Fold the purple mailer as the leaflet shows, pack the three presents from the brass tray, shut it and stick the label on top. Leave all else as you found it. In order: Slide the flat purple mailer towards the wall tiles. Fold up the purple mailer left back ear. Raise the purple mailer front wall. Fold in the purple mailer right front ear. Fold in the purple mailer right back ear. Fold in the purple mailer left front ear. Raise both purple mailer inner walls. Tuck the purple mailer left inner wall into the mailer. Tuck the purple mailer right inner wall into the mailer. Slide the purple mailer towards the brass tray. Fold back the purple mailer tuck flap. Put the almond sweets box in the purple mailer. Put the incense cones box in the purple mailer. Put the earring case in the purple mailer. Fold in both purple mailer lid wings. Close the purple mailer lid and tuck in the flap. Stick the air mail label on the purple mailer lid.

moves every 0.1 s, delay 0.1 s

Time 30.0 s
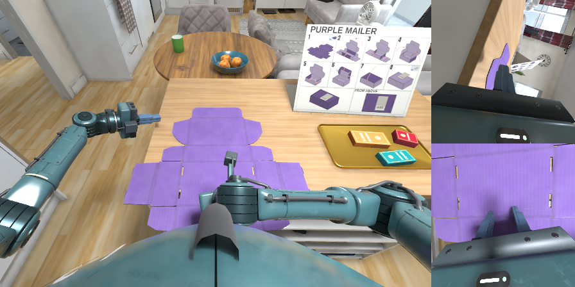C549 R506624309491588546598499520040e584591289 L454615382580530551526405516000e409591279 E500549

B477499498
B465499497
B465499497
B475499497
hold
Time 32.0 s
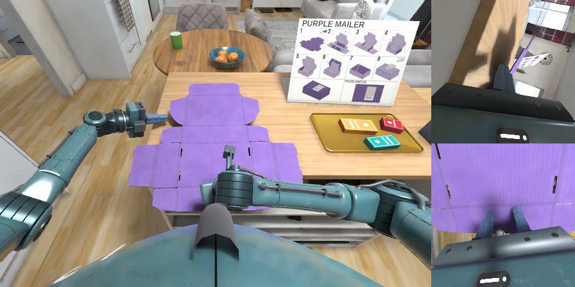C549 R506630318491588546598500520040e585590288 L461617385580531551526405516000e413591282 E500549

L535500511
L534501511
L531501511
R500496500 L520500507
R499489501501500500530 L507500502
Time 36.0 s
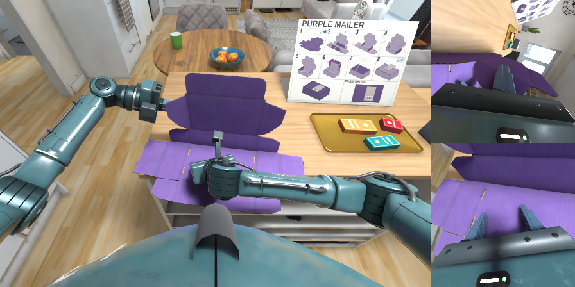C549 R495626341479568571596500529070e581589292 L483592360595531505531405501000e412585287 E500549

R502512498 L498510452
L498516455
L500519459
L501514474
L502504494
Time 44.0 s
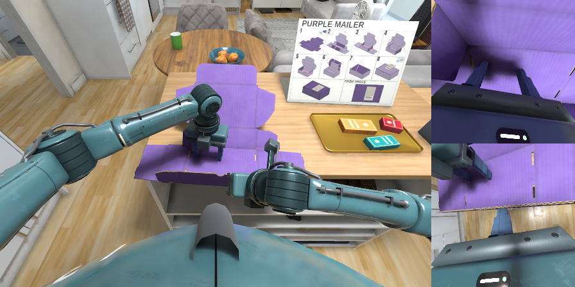C549 R517617319473581552596527508000e605585280 L498626346502600501598499478065e434572304 E500549

R502505526498503509500
R502502510500502504500
R500496488498501503500e505497496
R498494471495501504500e508498492
R499504460493500505500e510502485
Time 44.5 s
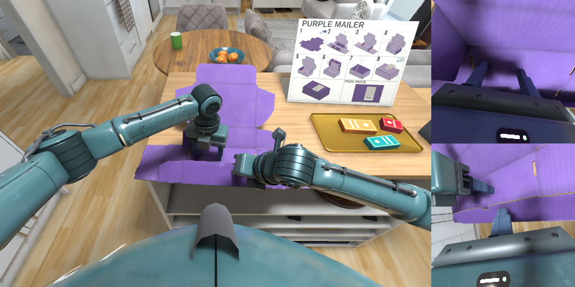C549 R517617326463579549591541502000e608583278 L498626346502600501598499478065e434572304 E500549

R503514461492500505500
R515518470490500507500
R526515480488500508500
R535510487486500509500
R539506491484500510500
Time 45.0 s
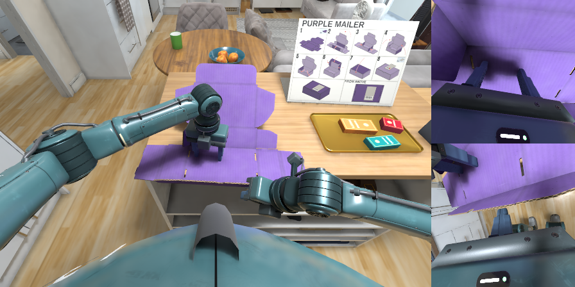C549 R523622309454581536586551494000e619580266 L498626346501600501598499478065e434572304 E500549

R542505493484500511500
R541503498486500511500
R531496512491501507500
R519489526496500503500
R505485533
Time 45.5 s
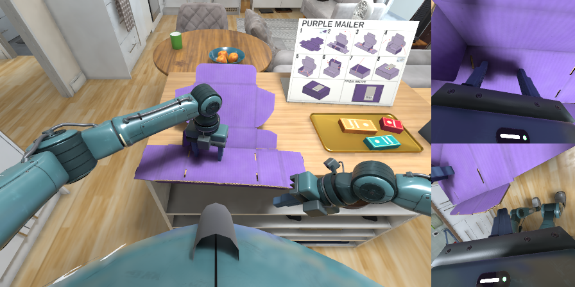C549 R543623308441579517576561480000e632561255 L498626346501600501598499478065e434572304 E500549

R494484534
R483487532
R474492529e482515531
R467500521
R463506512
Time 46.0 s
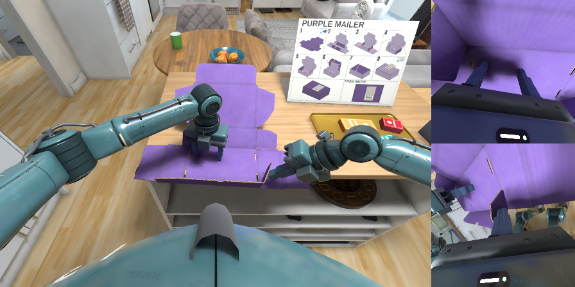C549 R540617323440579515576562480000e626566266 L498626346501600501598499478065e434572304 E500549

R462512500
R467514491
R479510491
hold
hold
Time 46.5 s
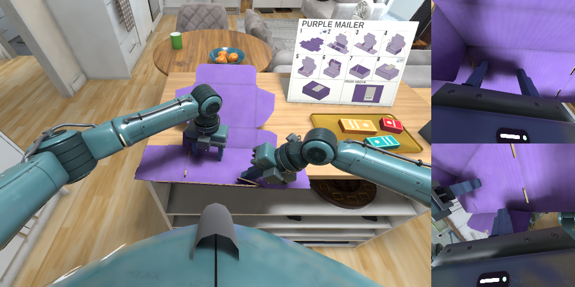C549 R521621324440579516576562480000e617575275 L498626346502600501598499478065e434572304 E500549

hold
hold
hold
R501502500
hold
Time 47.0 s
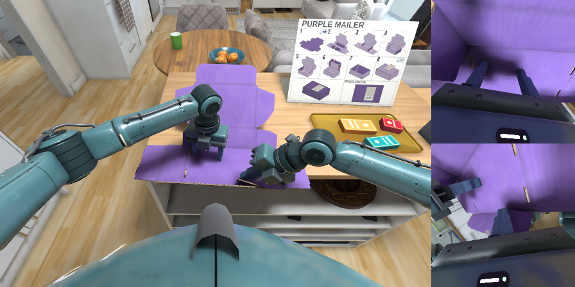C549 R521621324440579516576562480000e617575275 L498626346502600501598499478065e434572304 E500549

hold
hold
R515494516500500502500
R531488531501500504500
R543488535502501506500
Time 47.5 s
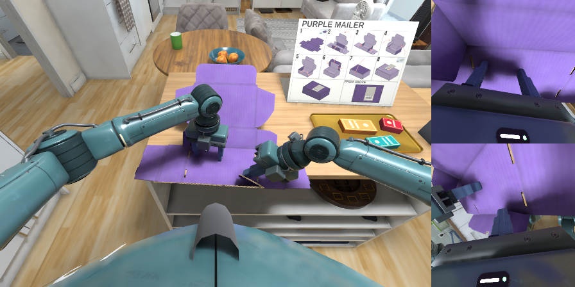C549 R526620328439578516575563480000e618574274 L498626346502600501598499478065e434572304 E500549

R546492530502500506500
R548496527501500506500
R546497529501500506500
R542497534502500505500
R536498540502500505500
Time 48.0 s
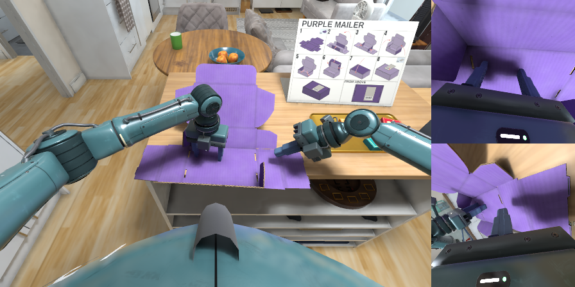C549 R549616344431570518568571482000e623569269 L498626346501600501598499478065e434572304 E500549

R527508544502500505500
R518520545502500505500
R505523547502501505500
R492518546501501505500
R472510533501500505500e465506531
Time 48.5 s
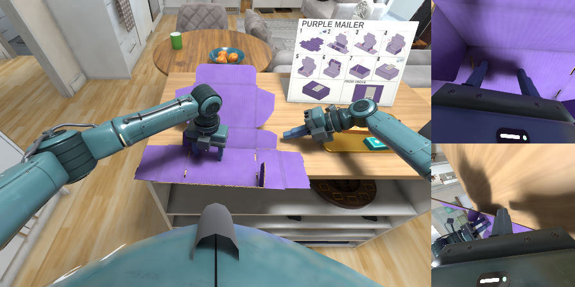C549 R559622367424562520560579484000e612575281 L498626346501600501598499478065e434572304 E500549

R459504515502500504500e479506515
R473501490501501502500e505507491
R494499470e526504473
R501489464500501498500e534495469
R493479467499501496500
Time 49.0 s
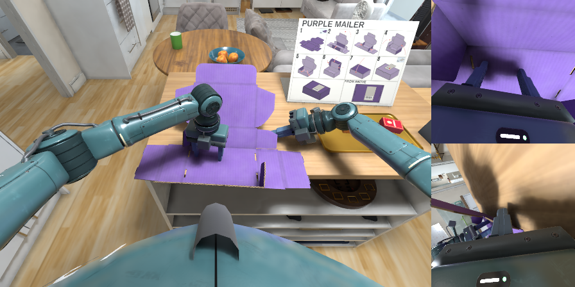C549 R548622365421558522556582485000e607578284 L498626346501600501597499478065e434572304 E500549

R480480471498502494500
R471485476497503493500
R463494484497502494500
R461503493498501495500
R461512503
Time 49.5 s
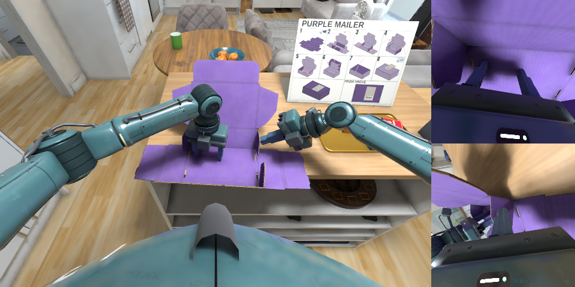C549 R535615353429567523564575480000e616573278 L498626346501600501597499478065e434572304 E500549

R465517510499500499500
R478513510
hold
hold
R501501501
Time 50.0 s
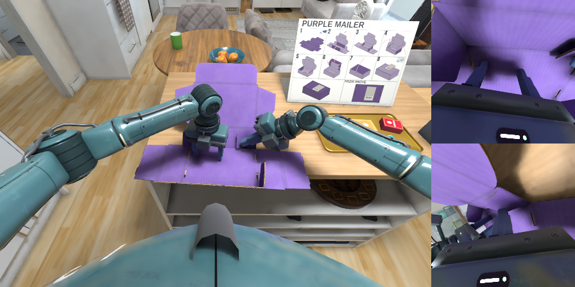C549 R524620355430568522565573479000e608577285 L498626346501600501597499478065e434572304 E500549

hold
hold
hold
hold
R500490497
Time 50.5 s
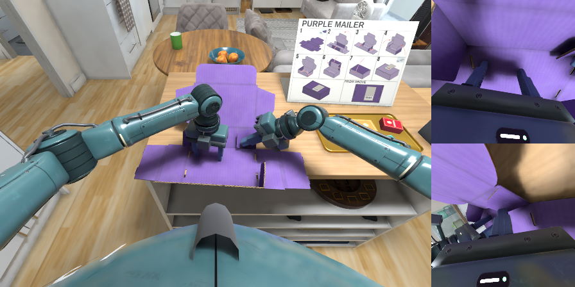C549 R524620356430568523565573479000e608577284 L498626346501600501597499478065e434572304 E500549

R500478493 L497506497499500502460
R500471492 L494486491499500502460
R498473492500499498540e508485502 L490464483499500501460
R492482490499495490540 L485453475500497494460
R486492490498490480540 L479460465499494488460
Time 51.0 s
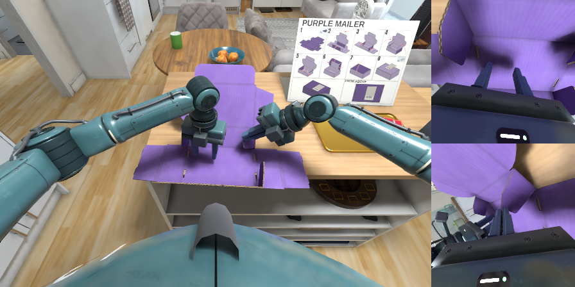C549 R523609352432570522567571480007e611572284 L495616341502600500598498478041e430571304 E500549

R483499490497487474540 L473472457498492484464e442506474
R485501491497487473540 L470480454498491482500e437507464
R488506491497487474536 L466488453498490481500
R490512492497487474500 L463497456498490481500
R495518494497487473500 L463511462498491481500
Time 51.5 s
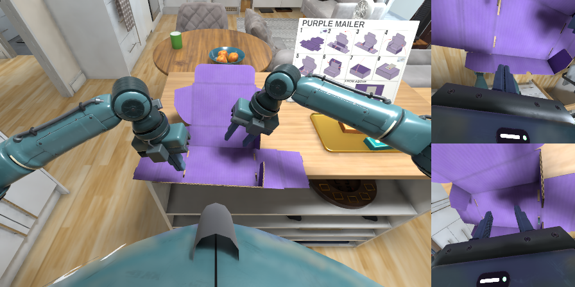C549 R516609347467594506594533496052e598563299 L480605319531595502595469493000e401573289 E500549

R500523496497487475500 L467525470498491480500
R502533498498490482500 L483540486498490481500
R502540500499494489500e480508504 L500548501499491483500
R502533500 L505534505500494489500
R501518501 L502513502
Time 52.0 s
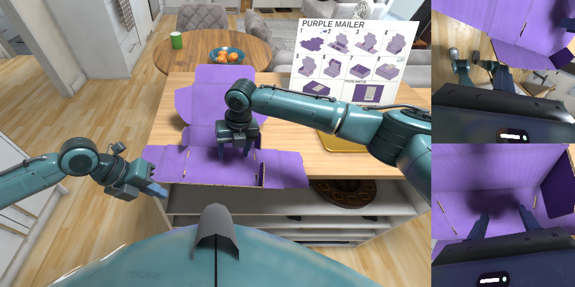C549 R516625345500600500599500512065e581562307 L471622311560580507579440509000e380574258 E500549

R500511500 L500501500
R500511500500500500500
hold
R500511499
hold
hold
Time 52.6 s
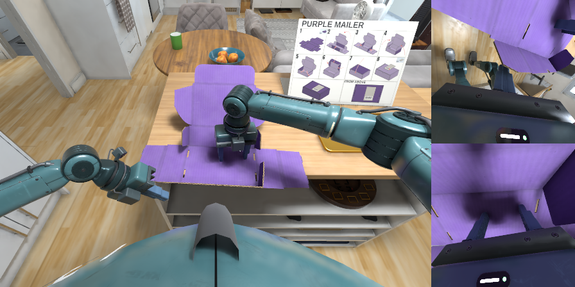C549 R516627346500600500599499512065e579563308 L471623311561579508578439509000e380575257 E500549

hold
hold
L500500502
L501499502
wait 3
L492496516
L486490531
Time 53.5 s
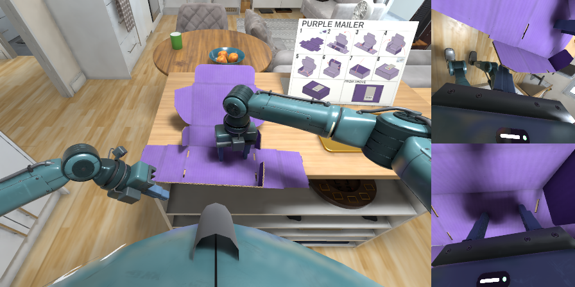C549 R516627346501600500599499512065e579563308 L471622311561579508578439509000e380575258 E500549

L493485538
L506485537
L520488534
L529493530
L536501519
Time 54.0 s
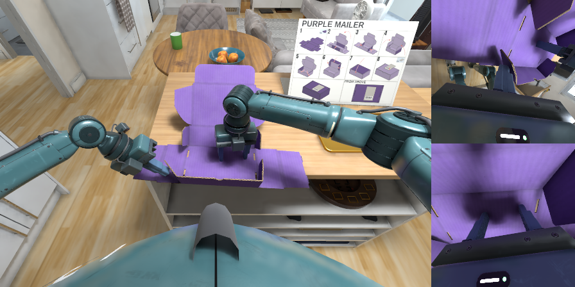C549 R516627346501600500599499512065e580563308 L471616328561579507578439509000e387577268 E500549

L539507508
L538512494
L533514486
L520510487
L507504495
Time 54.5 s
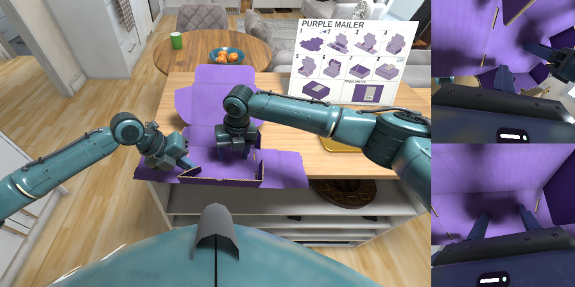C549 R516627346501600500599499512065e579563308 L490619329561579507579439509000e399584277 E500549

L501502500
hold
hold
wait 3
L499502501
hold
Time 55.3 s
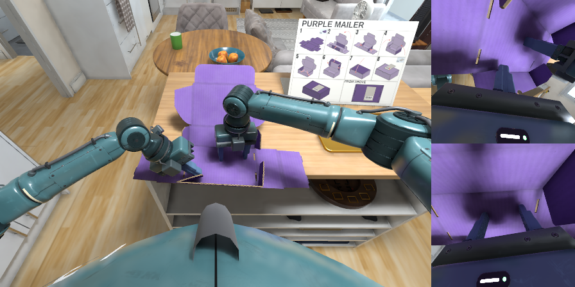C549 R516627346500600500599499512065e579563308 L492620328561579508578439509000e399585277 E500549

hold
hold
L500490505
L500479509
L501473510e501488513
R499507499500500501460 L499475509
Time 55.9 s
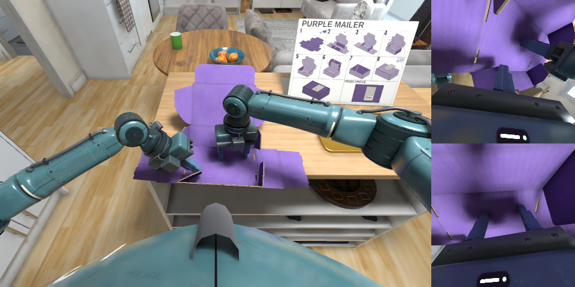C549 R516627346500600500599499512065e579563308 L492616330561579508578439509000e400584279 E500549

R499487500500501505460 L484481506500501500500
R499463499501502509460 L469486501501502500500
R508448496502503511460 L461489497502502501500
R521451489502503511460e544483486 L460490495502502501500
R537470483501503511463e554490475 L460494496502502501500
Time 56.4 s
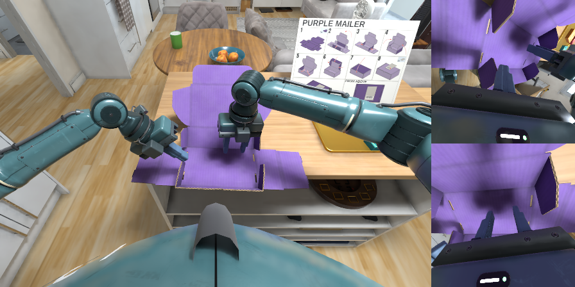C549 R517615345491600502599509510037e587560306 L481606331561579508579439507000e393577277 E500549

R547486478501503511500e558498464 L459499497502502501500
R552496475501503510500e560499454 L459505498502503501500
R552498476502503510500 L461511499501503502500
R552505478502503510500 L462517499501502502500
R552512480501503510500 L463520499502502501500
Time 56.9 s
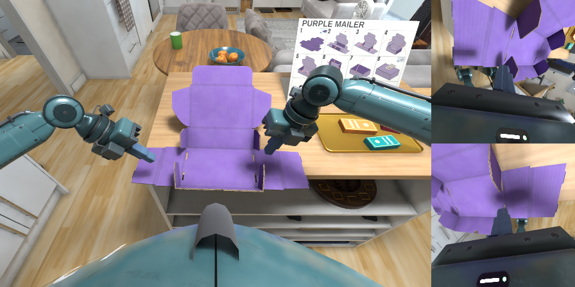C549 R540606334472596506596528505000e616557287 L460607329559580508580441501000e381570265 E500549

R550519482501502510500 L464521499502502501500
R548525484502502511500 L466522499502502501500
R546531485502503511500 L470527499502502502500
R541536487501503510500 L477533499502502502500
R526544492501503510500 L488538499502503502500
